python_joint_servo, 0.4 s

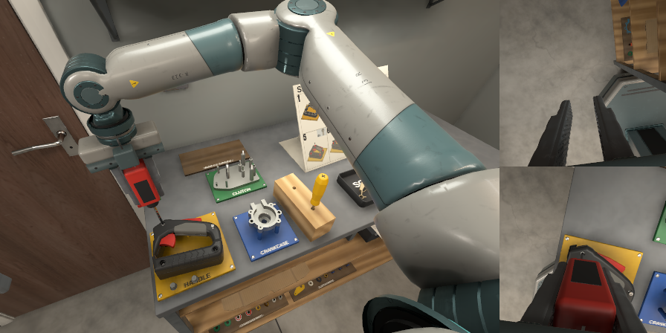R joints 104 11 -97 102 -78 83 -94, 528 45 184, 0 -1 -100, 6 -100 1, 42. L joints 119 64 -118 132 98 -81 63, 443 328 162, 0 0 -100, -2 -100 0, 29. Torso joints 726. Base. Head -24 44. Camera 133 -31 594, 65 -29 -70, -41 -91 0
right.servo_j([1.816, 0.192, -1.698, 1.779, -1.356, 1.454, -1.648])
right.gripper.move(0.042)
left.servo_j([2.078, 1.121, -2.053, 2.310, 1.710, -1.413, 1.108])
left.gripper.move(0.029)
torso.move(0.726)
base.move(0.000, 0.000, 0.000)
head.move(-0.418, 0.769)

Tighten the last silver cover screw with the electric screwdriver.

right.servo_j([1.841, 0.196, -1.673, 1.769, -1.326, 1.475, -1.645])
right.gripper.move(0.032)
left.servo_j([2.076, 1.121, -2.054, 2.311, 1.707, -1.411, 1.109])
torso.move(0.727)
